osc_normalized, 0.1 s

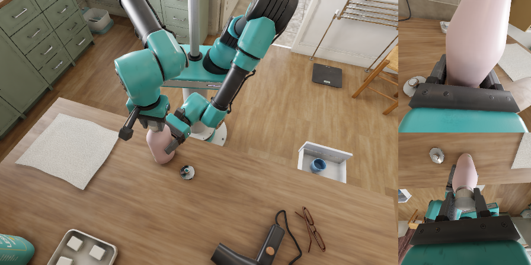R 651 -50 402, -1 0 -100, -13 -99 0, 36. L 652 -51 274, 81 -58 -11, -58 -81 1, 62. Camera 982 107 913, -52 -4 -86, -8 100 0

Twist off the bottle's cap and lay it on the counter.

[0.000, 0.000, 0.000, 0.000, 0.000, 0.000, 0.99, 0.000, 0.000, 0.000, 0.000, 0.000, 0.000, -0.12]
